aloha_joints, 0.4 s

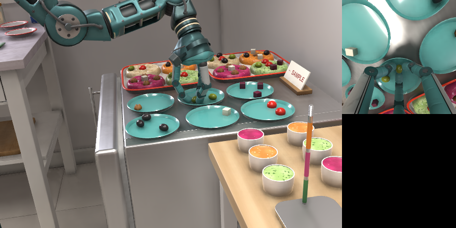R joints -29 30 72 -40 -93 -105, 530 164 871, 0 0 -100, -61 79 0, 16, tips 0 -16 153, 15 8 154, -14 8 153. Torso joints 727. Base. Camera 601 -752 1235, -14 90 -41, 99 11 -8
[-0.498, 0.519, 1.257, -0.692, -1.627, -1.829, 0.11, 0.000, -0.016, 0.153, 0.015, 0.008, 0.154, -0.014, 0.008, 0.153, 0.727, 0.000, 0.000, 0.000]

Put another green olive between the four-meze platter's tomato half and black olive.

[-0.507, 0.521, 1.322, -0.695, -1.677, -1.876, 0.00, 0.000, -0.011, 0.151, 0.009, 0.005, 0.150, -0.010, 0.005, 0.150, 0.727, 0.000, 0.000, 0.000]
